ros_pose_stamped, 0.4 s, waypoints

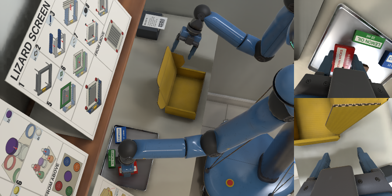R 485 -194 979, 28 43 -86, 95 0 31, 76. L 586 395 917, 10 4 -99, 40 -92 0, 50. Base. Camera 320 837 2506, 15 -44 -89, -96 -26 -3
right_pose: {position: {x: 0.4845, y: -0.1940, z: 0.9794}, orientation: {x: -0.657, y: -0.705, z: -0.263, w: 0.049}}
right_gripper: {position: 0.0763}
left_pose: {position: {x: 0.5864, y: 0.3949, z: 0.9174}, orientation: {x: -0.978, y: -0.202, z: -0.054, w: 0.009}}
left_gripper: {position: 0.0503}
base: {forward: 0.0000, left: 0.0000, turn_left: 0.000}

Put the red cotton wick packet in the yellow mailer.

right_pose: {position: {x: 0.4844, y: -0.1942, z: 0.9795}, orientation: {x: -0.657, y: -0.705, z: -0.263, w: 0.049}}
left_pose: {position: {x: 0.5539, y: 0.3535, z: 0.9609}, orientation: {x: -0.979, y: -0.195, z: -0.054, w: 0.009}}
left_gripper: {position: 0.0459}
base: {forward: -0.0004, left: -0.0003, turn_left: 0.000}
